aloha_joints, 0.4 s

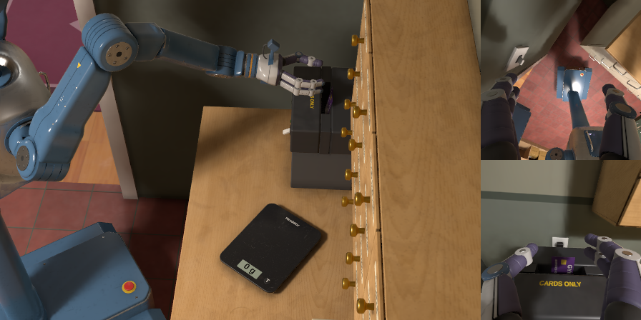R joints 145 -2 95 55 45 46, 758 -346 1191, 81 -57 -13, -56 -82 11, 72, tips 0 -45 145, 12 44 147, -12 44 147. L joints 161 0 73 0 -88 90, 548 225 1236, 0 0 -100, 0 -100 0, 126, tips 0 75 145, 12 -74 147, -12 -74 147. Torso joints 701. Camera -24 -1407 2454, 30 56 -77, 87 -50 -3
[2.817, -0.001, 1.272, 0.000, -1.528, 1.571, 1.00, 0.000, 0.075, 0.145, 0.012, -0.074, 0.147, -0.012, -0.074, 0.147, 2.532, -0.038, 1.650, 0.955, 0.791, 0.811, 0.57, 0.000, -0.045, 0.145, 0.012, 0.044, 0.147, -0.012, 0.044, 0.147, 0.701]

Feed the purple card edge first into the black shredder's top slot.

[2.817, 0.000, 1.272, 0.000, -1.528, 1.571, 1.00, 0.000, 0.075, 0.145, 0.012, -0.074, 0.147, -0.012, -0.074, 0.147, 2.533, -0.038, 1.647, 0.958, 0.790, 0.807, 0.57, 0.000, -0.044, 0.145, 0.012, 0.044, 0.147, -0.012, 0.044, 0.147, 0.701]
